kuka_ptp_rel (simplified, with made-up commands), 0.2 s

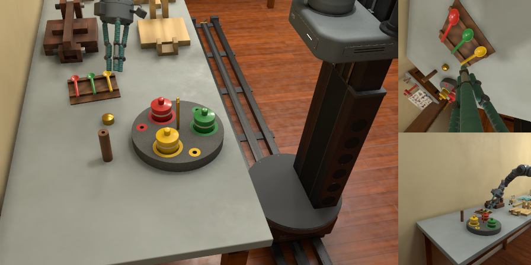R joints 22 -6 69 59 24 74 -67, 714 -15 952, 14 61 -78, 14 -79 -59, 23. Torso joints 849. Base. Camera 677 1046 1647, -16 -72 -68, -98 19 3

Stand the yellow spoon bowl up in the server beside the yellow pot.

PTP_REL {A1 -0.52, A2 1.64, A3 0.08, A4 4.11, A5 7.69, A6 -5.14, A7 4.32}
